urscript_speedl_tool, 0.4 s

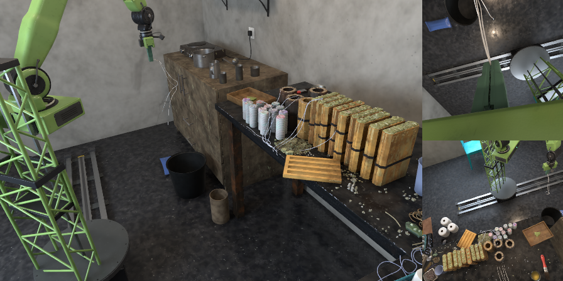R -365 417 1680, 1 100 -1, 38 -1 -93, 0. Base. Camera 1524, -4 49 87, 100 8 0

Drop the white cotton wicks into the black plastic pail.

speedl(in_tool([0.000, 0.000, 0.000, 0.00, 0.00, 0.00]), a=5)
rq_move(254)
set_base([0.057, 0.058, 0.172])
